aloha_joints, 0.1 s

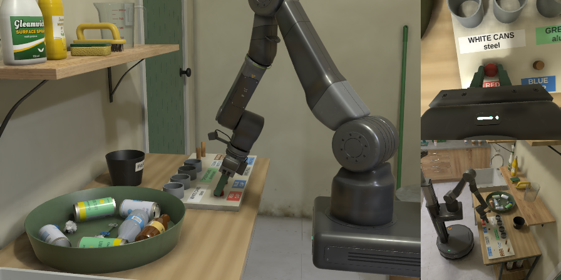R joints 31 45 103 48 16 -75, 452 -231 36, 41 0 -91, -1 -100 0, 30. Torso joints 458. Base. Camera 189 1131 538, 20 -95 -24, -98 -21 -1
[0.538, 0.785, 1.799, 0.838, 0.285, -1.308, 0.28, 0.458, 0.000, 0.000, 0.000]

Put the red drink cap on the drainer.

[0.542, 0.784, 1.801, 0.861, 0.282, -1.336, 0.40, 0.458, 0.000, 0.000, 0.000]
